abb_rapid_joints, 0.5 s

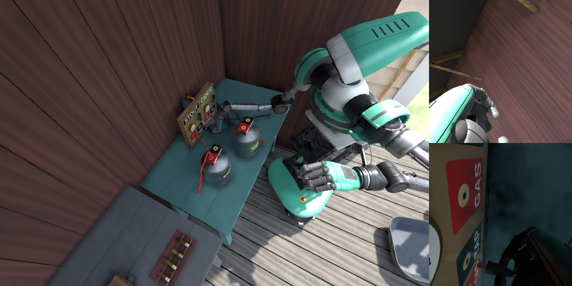R joints 23 9 16 80 22 -63 150, 636 -364 834, 97 16 -20, -19 -5 -98, 3, tips 16 34 106, 19 59 108, 6 45 63, -10 43 56, -22 42 51. L joints 99 99 -65 119 93 -23 10, 498 335 1339, 78 -27 -57, -53 19 -82, 14, tips 17 -27 106, 17 -68 107, 7 -44 74, -10 -40 66, -22 -39 59. Torso joints 286. Base. Camera 748 513 1898, -11 -58 -81, -94 33 -11
T_ROB_R: MoveAbsJ [23.3,9.4,15.6,80.5,22.2,-63.3,150.1], vmax, fine, tool0;
T_ROB_R: g_MoveTo 2.7;
T_ROB_R: Set_thumb [16.1,34.3,105.8];
T_ROB_R: Set_index [18.7,58.6,107.8];
T_ROB_R: Set_middle [6.3,45.4,62.8];
T_ROB_R: Set_ring [-9.9,43.1,56.0];
T_ROB_R: Set_little [-21.9,41.7,51.1];
T_ROB_L: MoveAbsJ [99.2,98.8,-65.5,119.4,93.2,-23.3,9.9], vmax, fine, tool0;
T_ROB_L: g_MoveTo 14.1;
T_ROB_L: Set_thumb [17.0,-26.7,106.0];
T_ROB_L: Set_index [17.2,-67.8,107.3];
T_ROB_L: Set_middle [6.5,-43.7,73.8];
T_ROB_L: Set_ring [-10.2,-40.5,66.0];
T_ROB_L: Set_little [-21.7,-39.0,59.5];
Set_torso [285.6];
Set_base [0.0,0.0,0.0];

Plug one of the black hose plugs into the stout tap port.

T_ROB_R: MoveAbsJ [24.8,10.0,15.8,78.6,23.3,-64.2,149.5], vmax, fine, tool0;
T_ROB_R: g_MoveTo 0.0;
T_ROB_R: Set_thumb [20.9,58.7,89.9];
T_ROB_R: Set_index [23.4,35.1,91.1];
T_ROB_R: Set_middle [6.3,45.5,62.8];
T_ROB_R: Set_ring [-10.1,42.6,56.0];
T_ROB_R: Set_little [-21.7,41.7,51.2];
T_ROB_L: MoveAbsJ [99.2,98.8,-65.5,119.4,93.3,-23.2,9.8], vmax, fine, tool0;
T_ROB_L: g_MoveTo 14.0;
T_ROB_L: Set_thumb [17.0,-26.1,106.0];
T_ROB_L: Set_index [16.8,-67.8,107.2];
T_ROB_L: Set_middle [6.5,-43.9,73.7];
T_ROB_L: Set_ring [-10.3,-40.7,66.0];
T_ROB_L: Set_little [-20.9,-39.0,58.8];
Set_base [-0.1,-0.1,0.0];
